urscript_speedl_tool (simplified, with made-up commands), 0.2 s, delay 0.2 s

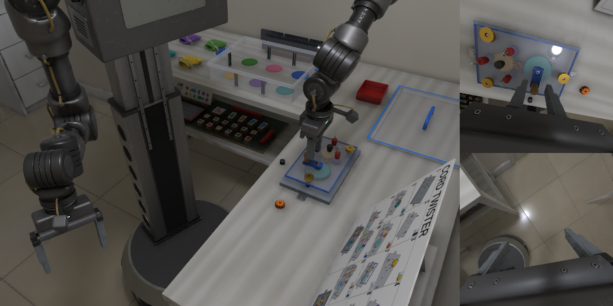R -362 693 504, 4 97 -26, -80 -13 -58, 110. L 204 700 833, 0 100 0, -55 0 -84, 35. Base. Camera 789, -3 64 77, 100 4 0

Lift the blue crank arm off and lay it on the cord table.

right: speedl(in_tool([0.000, 0.000, 0.000, 0.00, 0.00, 0.00]), a=5)
right: rq_move(0)
left: speedl(in_tool([0.001, 0.002, 0.030, 0.00, 0.00, 0.00]), a=5)
left: rq_move(174)
set_base([0.000, 0.000, 0.00])
